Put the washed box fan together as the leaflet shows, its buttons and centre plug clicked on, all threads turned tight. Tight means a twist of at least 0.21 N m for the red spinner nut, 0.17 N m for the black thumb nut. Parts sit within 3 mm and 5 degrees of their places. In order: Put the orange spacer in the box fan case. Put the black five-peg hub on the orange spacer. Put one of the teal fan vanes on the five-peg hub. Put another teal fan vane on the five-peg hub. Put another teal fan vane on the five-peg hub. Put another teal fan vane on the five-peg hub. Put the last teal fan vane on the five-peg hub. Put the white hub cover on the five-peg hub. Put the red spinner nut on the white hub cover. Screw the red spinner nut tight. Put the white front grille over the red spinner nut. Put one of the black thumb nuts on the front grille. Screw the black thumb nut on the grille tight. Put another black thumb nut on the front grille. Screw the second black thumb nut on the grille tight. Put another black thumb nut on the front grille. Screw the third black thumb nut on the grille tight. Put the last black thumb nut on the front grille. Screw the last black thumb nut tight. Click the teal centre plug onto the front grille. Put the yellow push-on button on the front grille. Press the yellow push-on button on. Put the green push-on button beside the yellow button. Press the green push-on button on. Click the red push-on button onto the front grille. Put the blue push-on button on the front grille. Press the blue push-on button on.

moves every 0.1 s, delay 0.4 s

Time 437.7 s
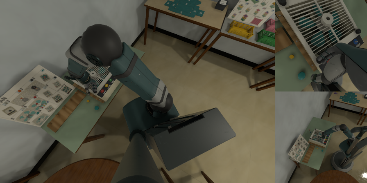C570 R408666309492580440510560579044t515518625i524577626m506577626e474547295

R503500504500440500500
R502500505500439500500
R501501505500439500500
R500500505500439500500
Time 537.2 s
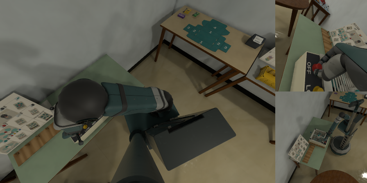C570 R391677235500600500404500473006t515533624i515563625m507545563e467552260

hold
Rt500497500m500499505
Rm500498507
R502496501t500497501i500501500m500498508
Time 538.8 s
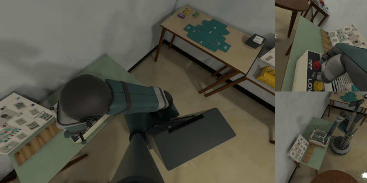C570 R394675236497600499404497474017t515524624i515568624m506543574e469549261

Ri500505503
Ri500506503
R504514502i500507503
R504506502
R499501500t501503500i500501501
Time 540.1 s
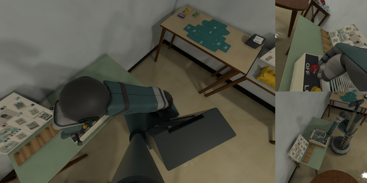C570 R391674235500600500404500473008t515530623i516565625m506543573e468551260

Rt500505500i500494500
hold
Ri500494500
Rt500499500i501494500
Rt500499500i500497500
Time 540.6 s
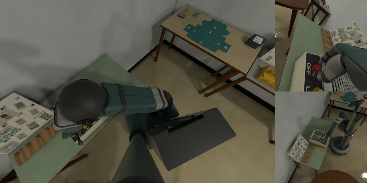C570 R390677235500600500404500473015t515526624i515568626m506543574e466553260

Rt500504499i500495498m500500499
Rt501509498i501492497m500500497
Rt501511497i502489496
Rm500500497
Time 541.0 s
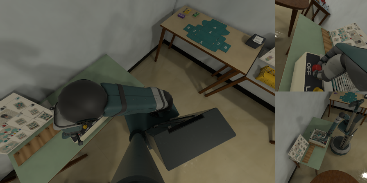C570 R390677235500600500404500473009t515528624i516562626m506543574e466553260

Rm500500497
R501499500m500500497
R501498500m500500497
Rm500500497
R500497500
R500496500m500500497
hold
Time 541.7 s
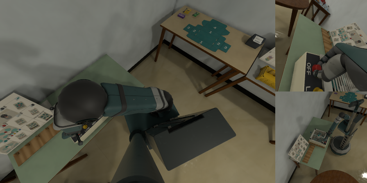C570 R390677235500600500404500473007t515530624i516561625m506543569e466553260

Rm500500497
hold
hold
R501498500m500501499
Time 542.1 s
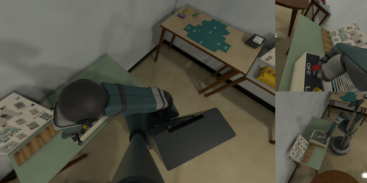C570 R390677235500600500404500473007t515530624i516561625m507544566e467553260

R501500500t500507499i501492498
Rt500502499i500497499
Rt500499500i500501500m500499501
Rt500497500i500503500
Rt500495500i500504500
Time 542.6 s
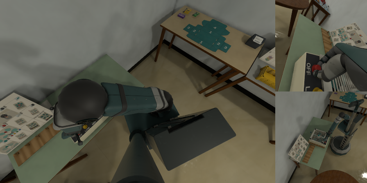C570 R390677235500600500404500473007t515530624i516561625m507544563e467552260

Rt500496500
Rt500499500i500504500m500500502
Ri500503500m500500505
R500498502m500500506
R497490508500502500500m500500506
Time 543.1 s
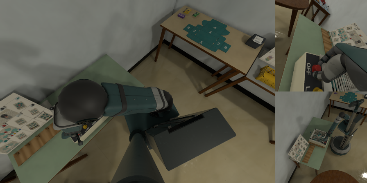C570 R390677235500600500404500473013t515526624i515564626m507543564e467553260

R494482517500504500500t500494500i500506500m500500502
R489478531500506499500t500490500i500510500m500500502
R484479543500509499500m500500502
R481483550500510499500m499500503
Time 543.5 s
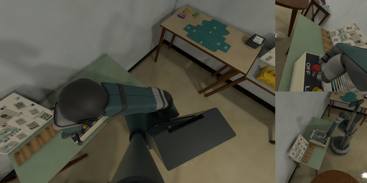C570 R390676235500600500404500474015t515526624i515568626m507543569e467552260

R481487553500510499500
R480491555500511499500
R480494556500511499500
R481497556501510499500
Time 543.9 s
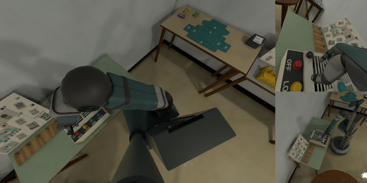C570 R385667249501600500401501484028t515517624i515577626m507543572e469549266

R481498556501510499500
R481500556500510499500
R480500556500509500500
R480500556500509500500
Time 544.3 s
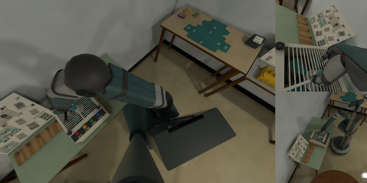C570 R376664271503600499400503500030t515516624i515578626m506543574e468549275

R481500556500509499500
R481502555500508499500
R481506555500508499500
R482516552500507500500
